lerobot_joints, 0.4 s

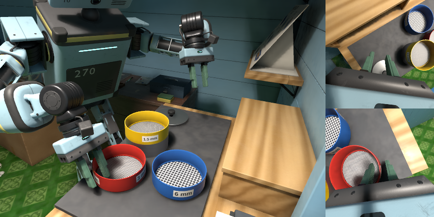R joints 90 41 -52 95 -125 85 29, 637 -252 53, 44 10 -89, 22 -98 0, 32. L joints 108 34 -55 101 -112 101 37, 588 167 187, 39 -14 -91, -33 -94 0, 32. Torso joints 383. Camera 1018 -389 437, -67 59 -45, 66 75 3
{"right_j1.pos": 89.8, "right_j2.pos": 41.1, "right_j3.pos": -52.1, "right_j4.pos": 94.8, "right_j5.pos": -124.5, "right_j6.pos": 84.9, "right_j7.pos": 28.8, "right_grip.pos": 29, "left_j1.pos": 107.6, "left_j2.pos": 34.1, "left_j3.pos": -54.9, "left_j4.pos": 100.6, "left_j5.pos": -111.5, "left_j6.pos": 100.9, "left_j7.pos": 37.1, "left_grip.pos": 29, "t1.pos": 383.5}

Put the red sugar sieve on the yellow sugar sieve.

{"right_j1.pos": 89.7, "right_j2.pos": 41.1, "right_j3.pos": -52.2, "right_j4.pos": 94.8, "right_j5.pos": -124.5, "right_j6.pos": 84.8, "right_j7.pos": 28.8, "right_grip.pos": 0, "left_j1.pos": 107.6, "left_j2.pos": 34.2, "left_j3.pos": -54.9, "left_j4.pos": 100.6, "left_j5.pos": -111.5, "left_j6.pos": 100.9, "left_j7.pos": 37.1, "left_grip.pos": 29, "t1.pos": 383.5}
